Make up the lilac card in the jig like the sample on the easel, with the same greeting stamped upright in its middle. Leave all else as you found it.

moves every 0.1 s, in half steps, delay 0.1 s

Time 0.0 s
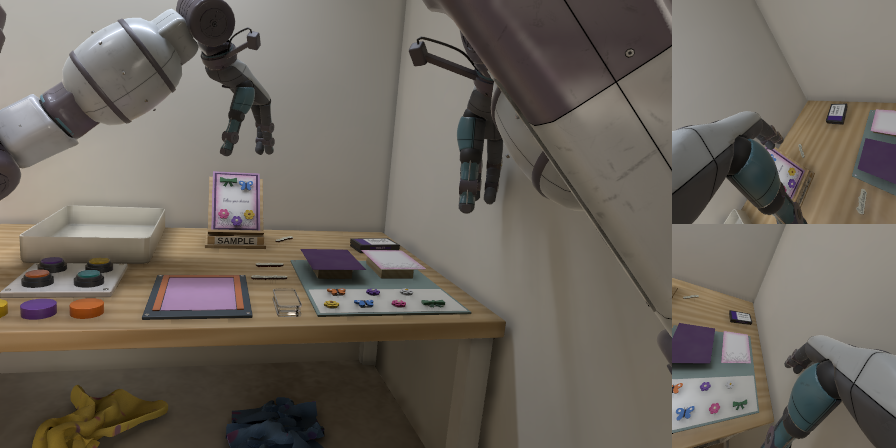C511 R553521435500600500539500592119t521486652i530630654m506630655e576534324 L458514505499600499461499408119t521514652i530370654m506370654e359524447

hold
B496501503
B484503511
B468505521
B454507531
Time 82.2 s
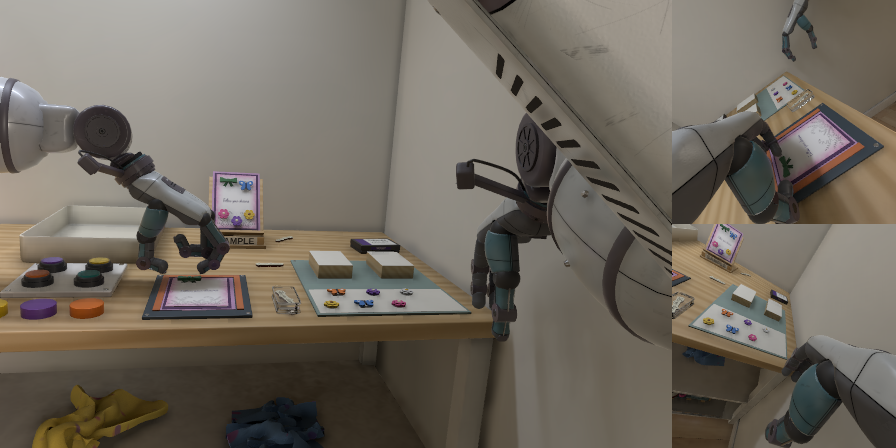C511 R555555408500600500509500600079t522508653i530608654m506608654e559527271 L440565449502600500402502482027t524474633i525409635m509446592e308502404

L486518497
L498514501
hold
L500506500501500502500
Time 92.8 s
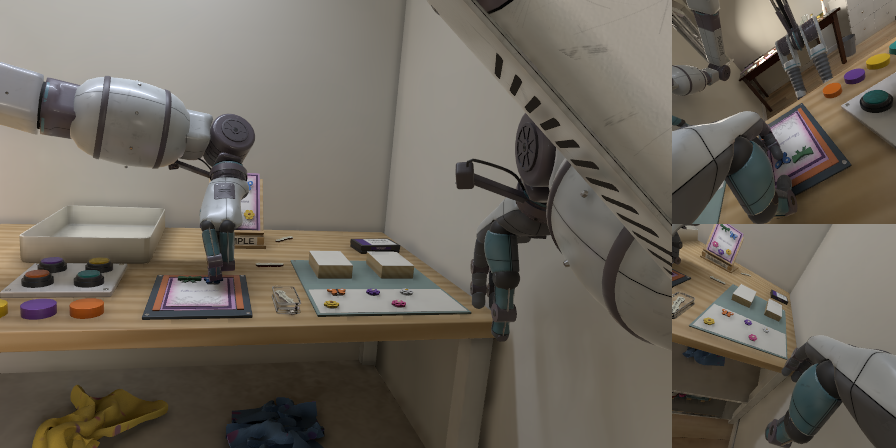C511 R555555408500600500509500600079t522508653i530608654m506608654e559527271 L455567454501600497475503597015t524467633i526417634m508446592e357492433

L511454500i499498502
L551444499502496499500i500499500e531476514
L592456496500494500500i500500499e572482516
L622472496500494500500e604490516
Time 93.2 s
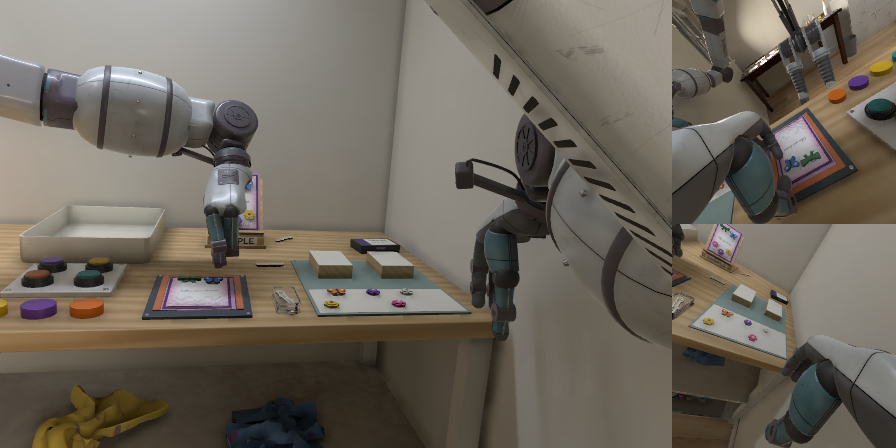C511 R555555408500600500509500600079t522508653i530608654m506608654e559527271 L458559455501600498474502597017t524468633i525415636m508446592e358489434

L631484497500494500500e616494509
L633490496500494500500e620494501
L631494497502494499500e624494495
L630504495502494499500e627496488
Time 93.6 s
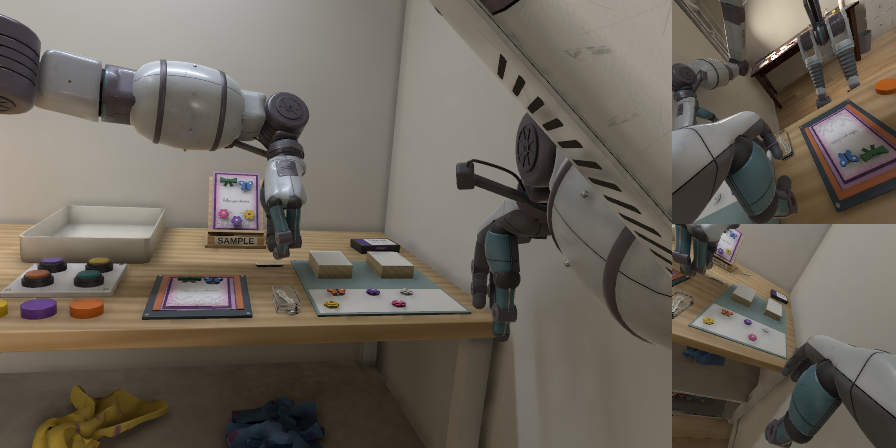C511 R556555408500600500509500600079t522508653i530608654m506608654e559527271 L484555454500600497470503595017t524468633i525416635m508446592e381487436

L629508498502494499500e630494478
L626512497502494499500e633492469
L620516497502494499500e631490463
L597514497e610488464
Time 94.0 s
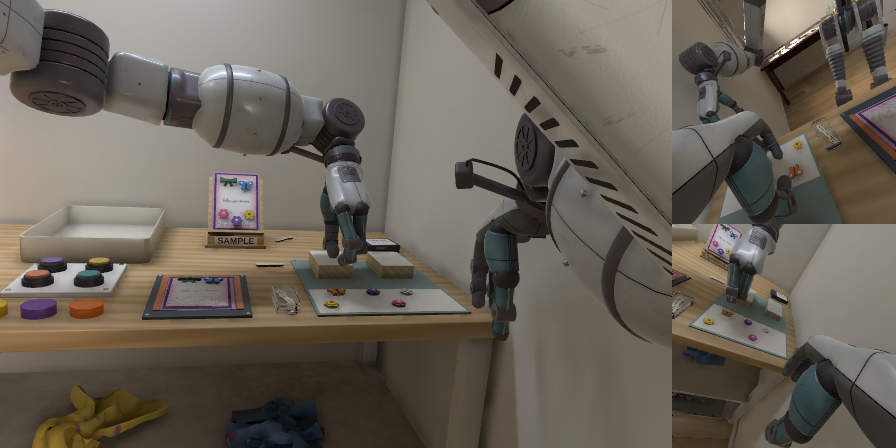C511 R555555408500600500509500600079t522508653i530608654m506608654e559527271 L509556453500600497466503594017t524468633i525416635m508446592e408486432

L568510499504496499500e580490469
L535504502e541492483
L513502502
hold
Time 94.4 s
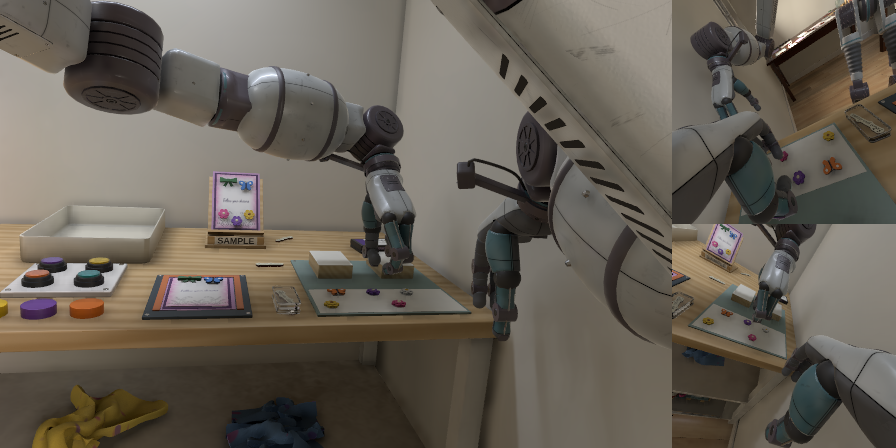C511 R556555408500600501509499600079t522508653i530608654m506608654e559527271 L525558453500600498464502593017t524468633i525415635m508446592e426484425

L501500502
hold
hold
hold
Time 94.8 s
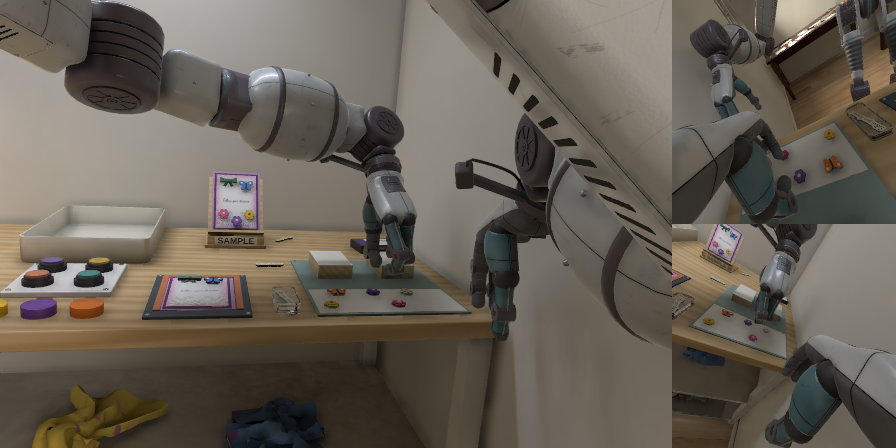C511 R555555408500600500509500600079t522508653i530608654m506608654e559527271 L525558453500600498464502593017t524468633i525415635m508446592e426484425

hold
L489526498
L480550497
L482560496
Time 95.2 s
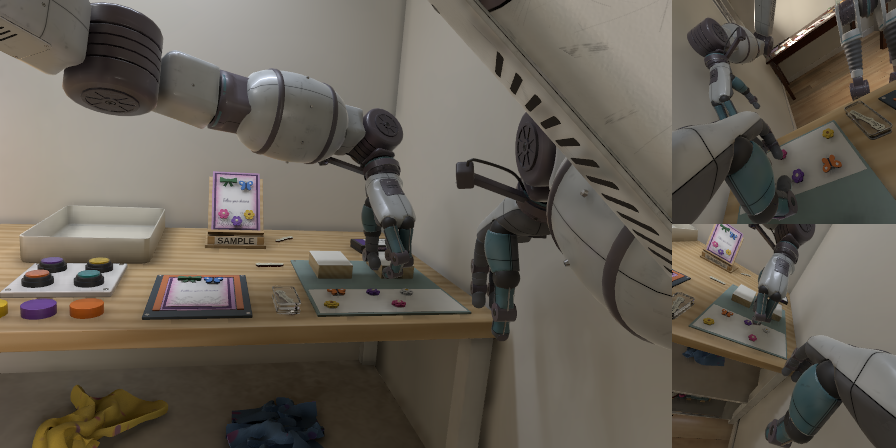C511 R555555408500600501509499600079t522508653i530608654m506608654e559527271 L524561453500600498464502593017t524468633i525415635m508446592e426485425

L493542498
L499524498
hold
L500502500500500500500
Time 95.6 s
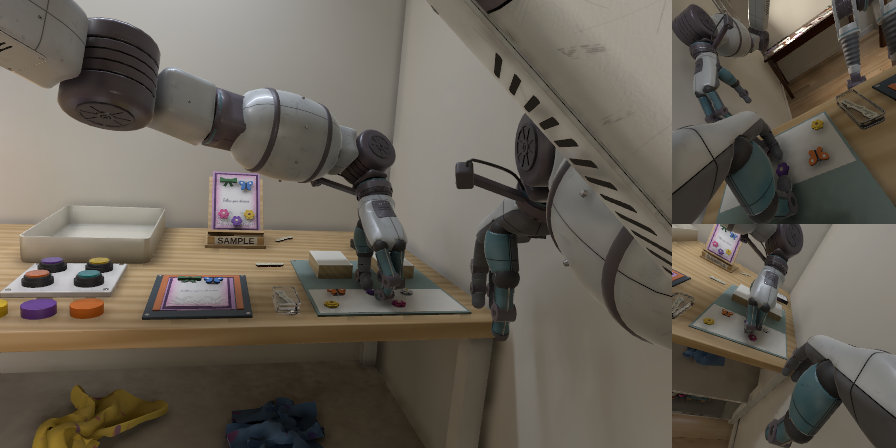C511 R555555408500600500509500600079t522508653i530608654m506608654e559527271 L522569452501600498464502593017t524468633i525416635m508446592e425489423

hold
hold
Lt500497500i500503500
Lt500495500i500504500
hold
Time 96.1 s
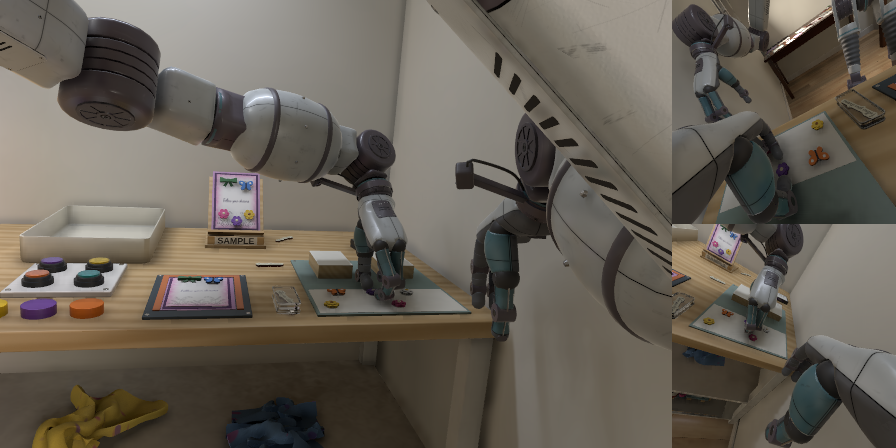C511 R555555408500600500509500600079t522508653i530608654m506608654e559527271 L522569452501600498464502593015t524467633i526417635m508446592e426489423

Li500504500
Lt500503500i500504500
L500502500i500504501
Li500504501
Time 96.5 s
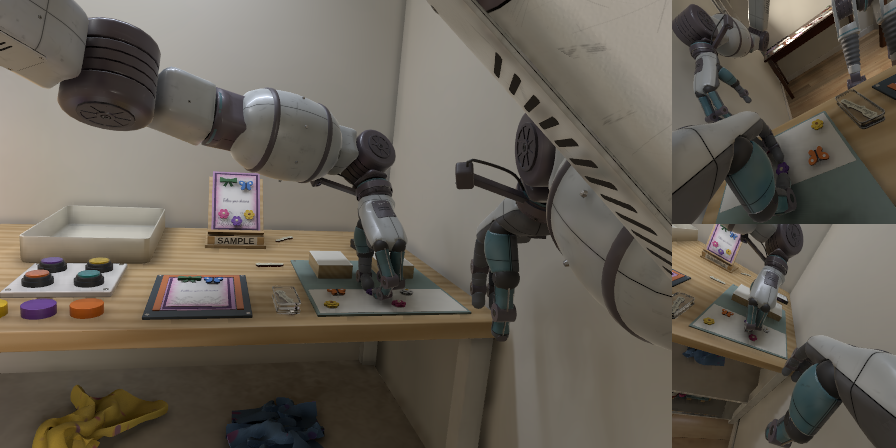C511 R555555408500600500509500600079t522508653i530608654m506608654e559527271 L522569452501600498464502593011t524466633i526423635m508446592e426489423

Li500504501
Li500505500
Li501505500
Lt500499500i500501500
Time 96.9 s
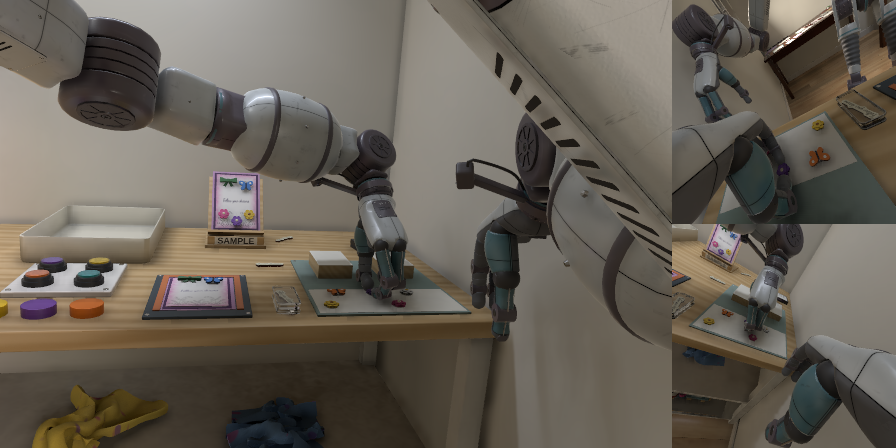C511 R555555408500600500509500600079t522508653i530608654m506608654e559527271 L522569452501600498464502593011t524467633i527426635m508446592e426489423

Lt500496499i500501499m500500497
L499500503m500501496
L500496500t501495499i501503499m500500496
L500492500t500497500m500500496
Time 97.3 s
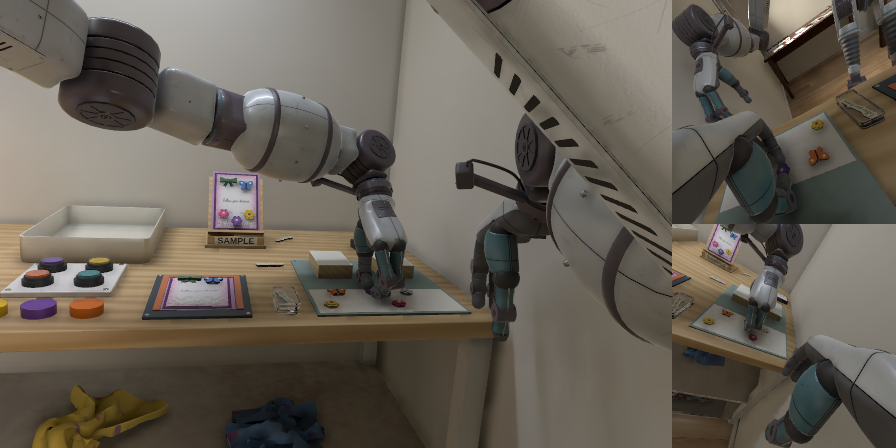C511 R555555408500600500509500600079t522508653i530608654m506608654e559527271 L522569452501600498464502593008t524464633i527427635m509446589e426489423

L500488500m500500496
L497474499t500496499i500505498m500500496
L495452498e472480523
L471444489t500495498i500506498m500500496
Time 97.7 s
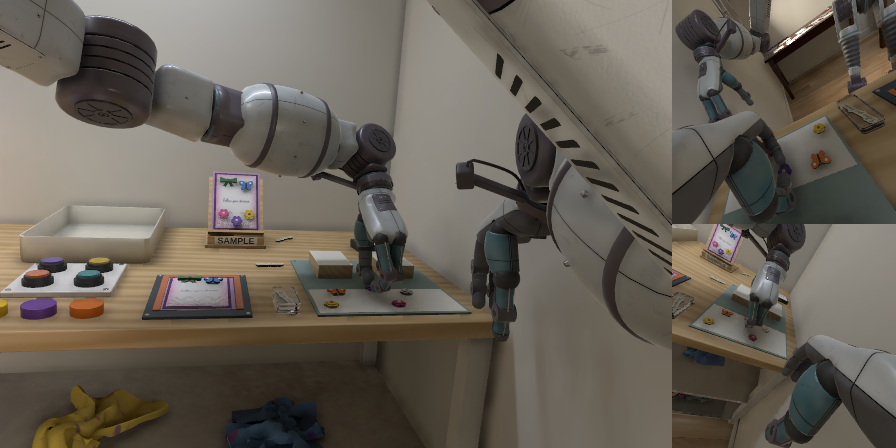C511 R555555408500600500509500600079t522508653i530608654m506608654e559527271 L522565452501600498464502593007t524464634i527428635m509446584e424489424

L430456477
L395474462i501505498m500500497
L378482457m500499498e343518531
L377488453e348512521
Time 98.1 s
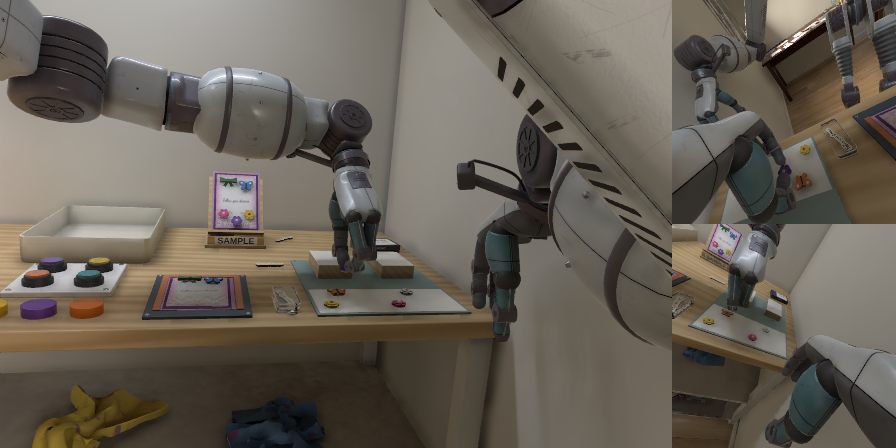C511 R555555408500600501509499600079t522508653i530608654m506608654e559527271 L507557447501600499464501593007t524464634i527428636m509446581e404489432

L376494451m500498498e357512509
L378502451e361516499
L377510453e367514491
L377518453e374514482
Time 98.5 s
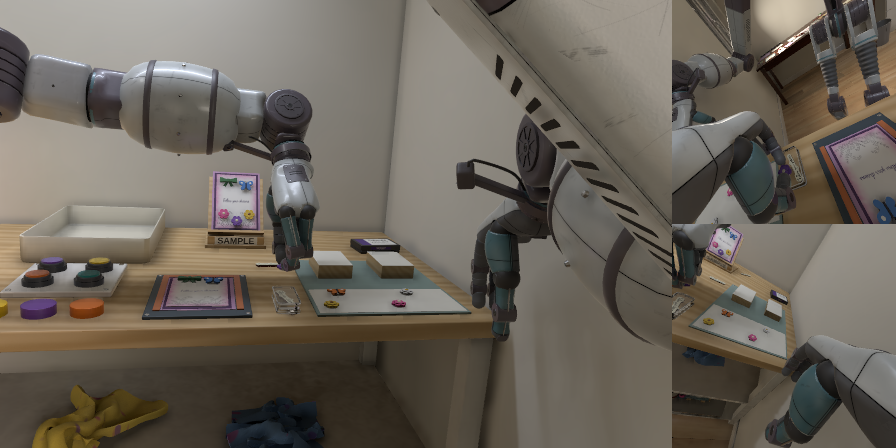C511 R555555408500600501509499600079t522508653i530608654m506608654e559527271 L483556437501600499464501593008t524464634i527428636m509444578e374491435

L382522456e381510477
L396520461
L420520467
L450510480
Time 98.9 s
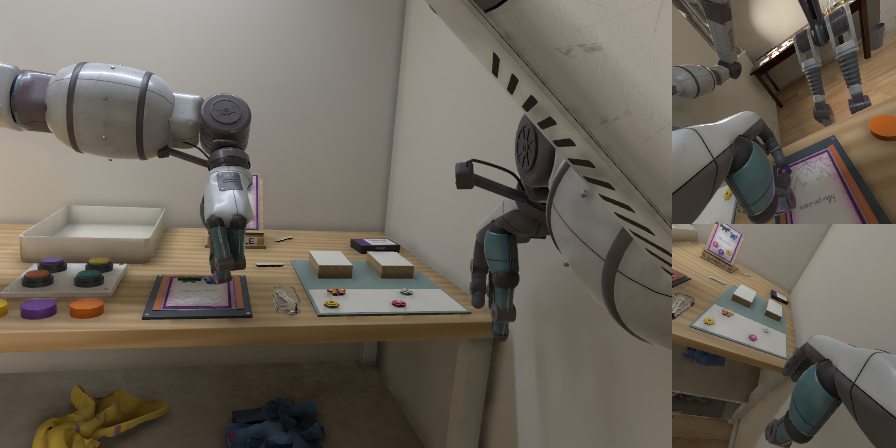C511 R555555408500600501509499600079t522508653i530608654m506608654e559527271 L460560429501600499464502593008t524464634i527428636m509444578e349493431

L475506490
hold
hold
L500502500
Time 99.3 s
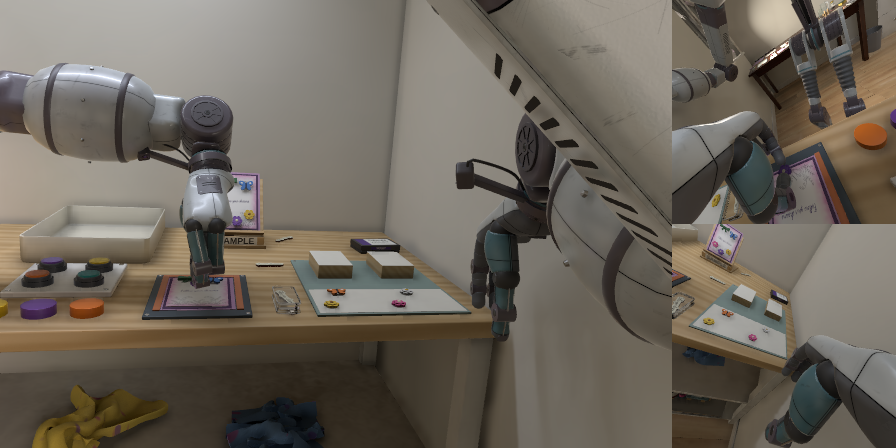C511 R555555408500600500509500600079t522508653i530608654m506608654e559527271 L456561427501600498464502593008t524464634i527428636m509444578e343493428

hold
hold
L500520500
L500536500
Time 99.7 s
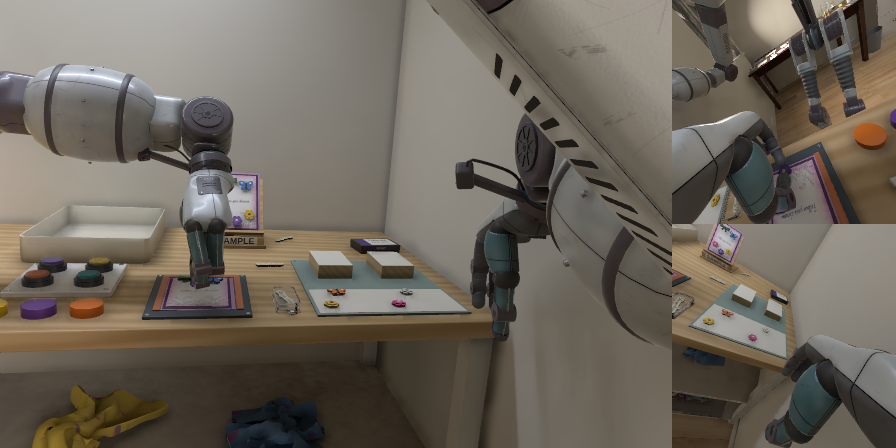C511 R555555408500600500509500600079t522508653i530608654m506608654e559527271 L455561427501600498464502593008t524464634i527428636m509444578e343494428

L499542498
L500528500
L500516500
hold
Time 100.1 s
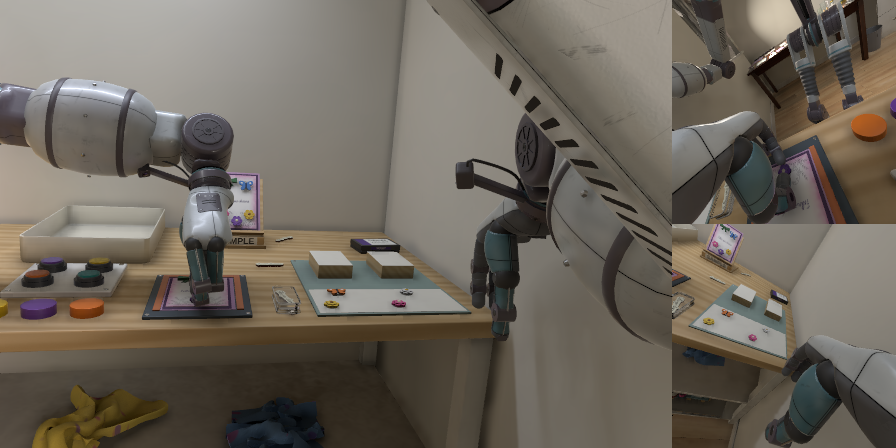C511 R555555408500600501509499600079t522508653i530608654m506608654e559527271 L455567427501600498464502593008t524464633i527427636m509444578e344497427

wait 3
L501500502
hold
hold
L500502500
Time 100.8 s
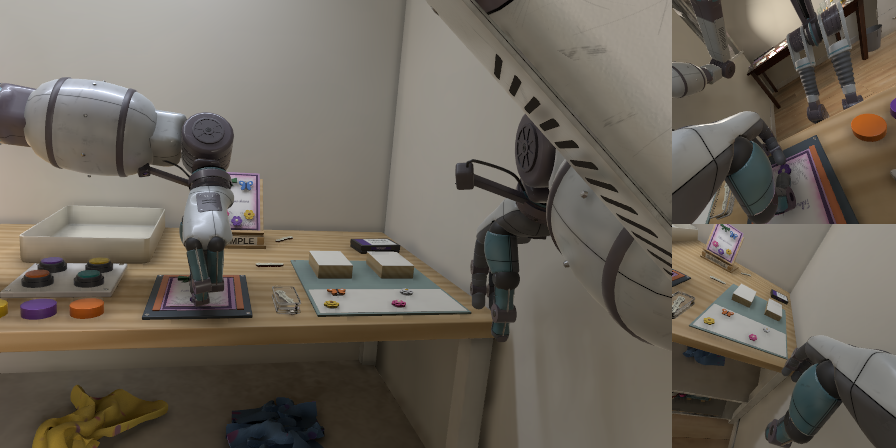C511 R555555408500600500509500600079t522508653i530608654m506608654e559527271 L456567427501600498464502593008t524463633i527427636m509444578e344497427

L500500500
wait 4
Lt500498499i500503499
Lt500500499i500501500
Lt500501500i500499500
hold
Lt500502500i500498500
Li500498500m500500501
Lt500504500i499492499m500501506
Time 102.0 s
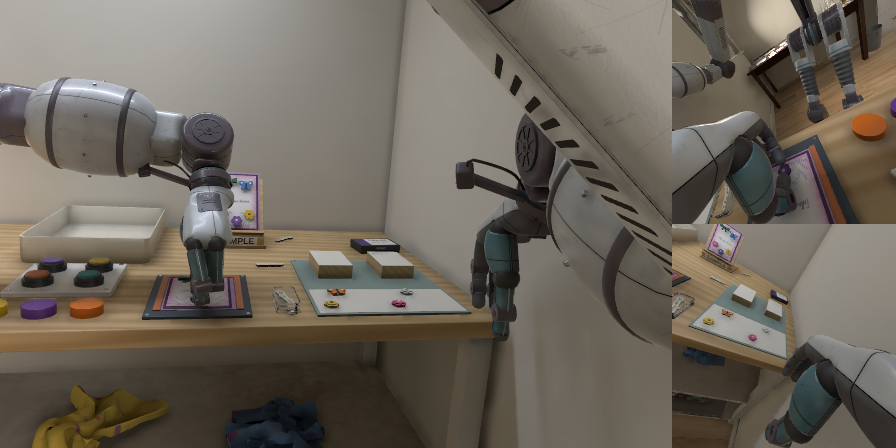C511 R555555408500600500509500600079t522508653i530608654m506608654e559527271 L456567427501600498464502593011t524466633i527425636m509444578e344497427

Lt500504500i499491499m500500507
Lt500502500m500500507
Lt500499500m500500507
L499496503t500498500m500501506
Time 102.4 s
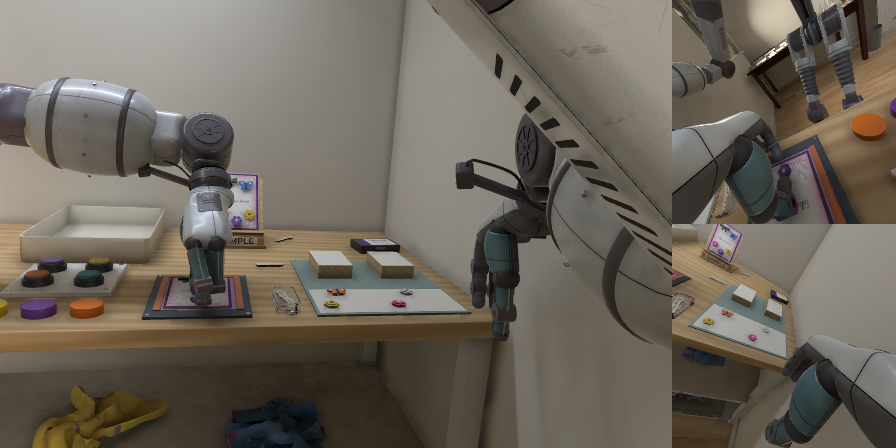C511 R555555408500600500509500600079t522508653i530608654m506608654e559527271 L456567427501600498464502593018t524469633i526417635m509444586e344497427

L498486505m500501505
L495484515
L491496527
L489510528
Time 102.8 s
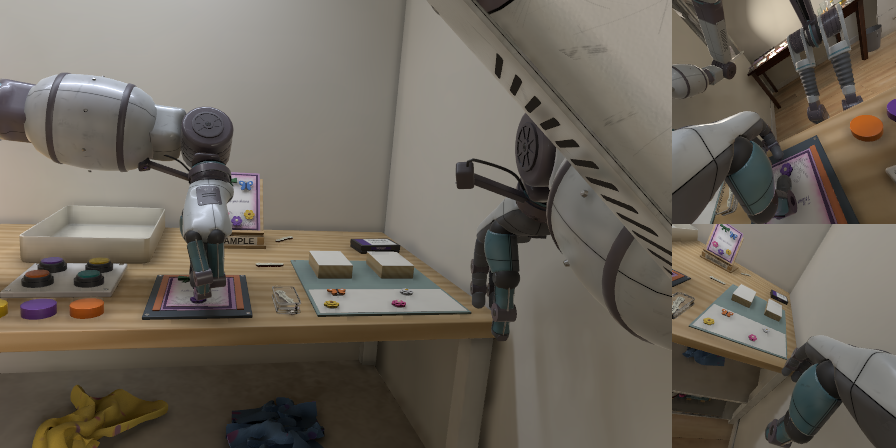C511 R555555408500600501509499600079t522508653i530608654m506608654e559527271 L455565430501600498464502593016t524467633i526416635m509445592e343496427

L493516515
L498514505
hold
L501508502
